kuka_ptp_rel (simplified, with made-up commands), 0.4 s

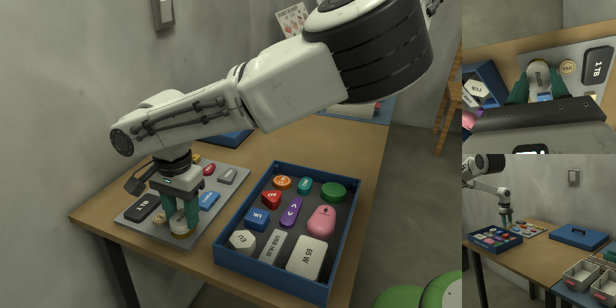R joints -93 77 115 89 -76 -65 87, 642 319 46, 1 0 -100, 100 0 1, 42. Torso joints 533. Base. Camera 313 694 488, 41 -75 -52, -89 -46 -5

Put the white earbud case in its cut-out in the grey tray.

PTP_REL {A1 0.06, A2 -0.53, A3 0.24, A4 -0.50, A5 0.38, A6 0.31, A7 0.17}
GRIP(32.3)
